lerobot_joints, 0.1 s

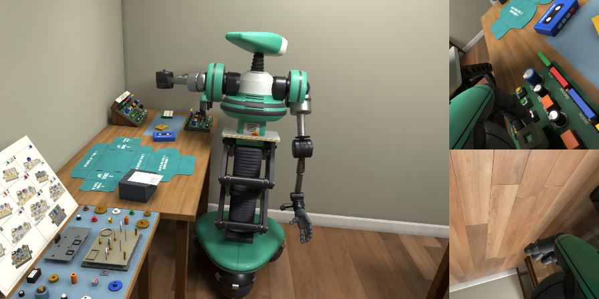R joints -22 8 0 48 0 -79 40, -200 -287 452, -95 32 -1, -20 -63 -75, 96, tips 15 -12 123, 21 106 124, 4 106 125, -13 107 122, -28 104 102. L joints 78 72 -76 120 110 -112 -129, 306 286 875, -2 -2 -100, 100 -1 -2, 25, tips 15 -25 124, 24 -66 126, 7 -65 126, -10 -43 56, -22 -42 51. Torso joints 210. Base. Camera -1708 49 1546, 91 4 -41, 8 -99 7
{"right_j1.pos": -21.7, "right_j2.pos": 8.1, "right_j3.pos": -0.4, "right_j4.pos": 48.4, "right_j5.pos": -0.1, "right_j6.pos": -79.3, "right_j7.pos": 40.5, "right_grip.pos": 100, "right_thumb_x.pos": 15.0, "right_thumb_y.pos": -12.1, "right_thumb_z.pos": 123.0, "right_index_x.pos": 21.1, "right_index_y.pos": 105.7, "right_index_z.pos": 124.2, "right_middle_x.pos": 4.0, "right_middle_y.pos": 106.4, "right_middle_z.pos": 125.3, "right_ring_x.pos": -12.5, "right_ring_y.pos": 106.8, "right_ring_z.pos": 121.6, "right_little_x.pos": -28.1, "right_little_y.pos": 104.4, "right_little_z.pos": 102.2, "left_j1.pos": 77.8, "left_j2.pos": 72.3, "left_j3.pos": -76.0, "left_j4.pos": 119.6, "left_j5.pos": 110.3, "left_j6.pos": -112.3, "left_j7.pos": -129.0, "left_grip.pos": 27, "left_thumb_x.pos": 14.8, "left_thumb_y.pos": -25.0, "left_thumb_z.pos": 124.2, "left_index_x.pos": 23.7, "left_index_y.pos": -65.6, "left_index_z.pos": 125.6, "left_middle_x.pos": 7.0, "left_middle_y.pos": -65.3, "left_middle_z.pos": 125.7, "left_ring_x.pos": -10.0, "left_ring_y.pos": -43.2, "left_ring_z.pos": 55.9, "left_little_x.pos": -21.9, "left_little_y.pos": -41.5, "left_little_z.pos": 51.1, "t1.pos": 209.9, "forward.pos": 0.0, "left.pos": 0.0, "turn_left.pos": 0.0}

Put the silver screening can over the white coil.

{"right_j1.pos": -21.7, "right_j2.pos": 8.1, "right_j3.pos": -0.4, "right_j4.pos": 48.4, "right_j5.pos": -0.1, "right_j6.pos": -79.3, "right_j7.pos": 40.5, "right_grip.pos": 100, "right_thumb_x.pos": 14.9, "right_thumb_y.pos": -12.0, "right_thumb_z.pos": 123.1, "right_index_x.pos": 21.1, "right_index_y.pos": 105.6, "right_index_z.pos": 124.2, "right_middle_x.pos": 3.9, "right_middle_y.pos": 106.3, "right_middle_z.pos": 125.3, "right_ring_x.pos": -12.6, "right_ring_y.pos": 106.7, "right_ring_z.pos": 121.6, "right_little_x.pos": -28.1, "right_little_y.pos": 104.4, "right_little_z.pos": 102.2, "left_j1.pos": 76.9, "left_j2.pos": 72.6, "left_j3.pos": -76.3, "left_j4.pos": 119.9, "left_j5.pos": 109.4, "left_j6.pos": -111.4, "left_j7.pos": -129.3, "left_grip.pos": 11, "left_thumb_x.pos": 16.0, "left_thumb_y.pos": -36.7, "left_thumb_z.pos": 121.7, "left_index_x.pos": 22.5, "left_index_y.pos": -60.4, "left_index_z.pos": 123.5, "left_middle_x.pos": 6.3, "left_middle_y.pos": -58.5, "left_middle_z.pos": 123.4, "left_ring_x.pos": -10.2, "left_ring_y.pos": -43.5, "left_ring_z.pos": 55.7, "left_little_x.pos": -21.4, "left_little_y.pos": -41.5, "left_little_z.pos": 51.0, "t1.pos": 209.8, "forward.pos": 0.1, "left.pos": 0.0, "turn_left.pos": 0.0}
